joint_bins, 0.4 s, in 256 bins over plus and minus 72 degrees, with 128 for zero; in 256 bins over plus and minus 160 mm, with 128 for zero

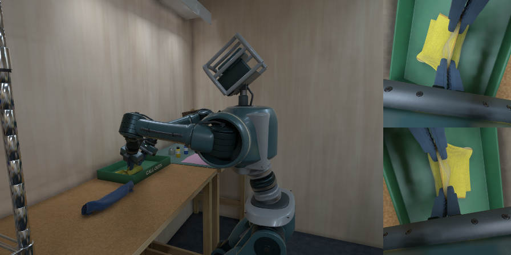R joints 94 28 -105 77 -89 48 -46, 625 -83 58, 39 33 -86, 91 3 42, 4. L joints 99 12 -115 70 -85 42 148, 625 -10 56, 40 -31 -86, -91 -3 -42, 4. Torso joints 350. Base. Camera -174 912 434, 42 -89 -14, -90 -43 -2

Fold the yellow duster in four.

129 134 120 145 111 117 146 0 131 130 118 145 107 118 154 12 128 128 128 128
